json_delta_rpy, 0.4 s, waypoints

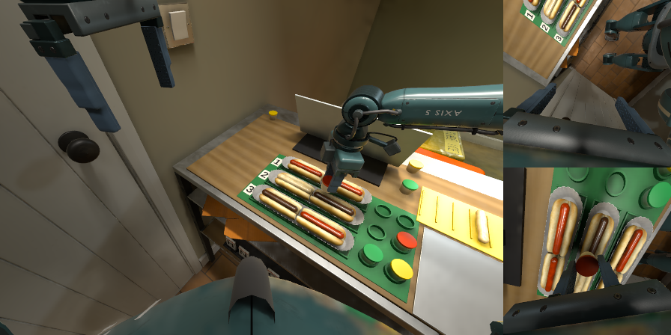R 452 -206 100, 0 1 -100, -99 11 0, 39. L 350 139 373, 0 -1 -100, -98 22 0, 110. Base. Head 0 44. Camera 111 0 479, 72 0 -70, 0 -100 0

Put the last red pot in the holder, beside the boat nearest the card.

{"right": {"position": {"x": -27.3, "y": -125.1, "z": -5.4}, "rotation": {"roll": -0.4, "pitch": 0.3, "yaw": -12.6}, "grip": 0.34}, "left": {"position": {"x": -0.2, "y": -0.1, "z": -0.1}, "rotation": {"roll": 0.1, "pitch": 0.0, "yaw": 0.0}}, "base": {"forward": -0.2, "left": -0.1, "turn_left": 0.0}, "head": {"pan": -0.1, "tilt": 0.0}}
